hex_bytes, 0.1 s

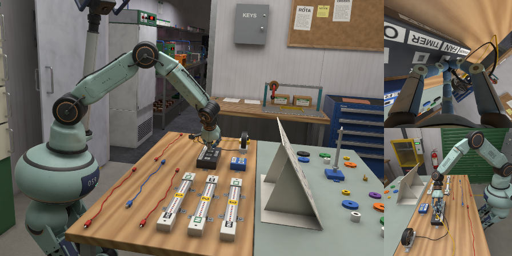R 116 491 1585, 11 80 59, 16 -60 78, 5, tips 0 -7 144, 12 4 145, -11 4 145. Base. Camera 561, 1 25 97, 100 -5 0

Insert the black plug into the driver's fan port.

8007D283E800800800F2980080D7F37F47F37E780E7F47E7800800800
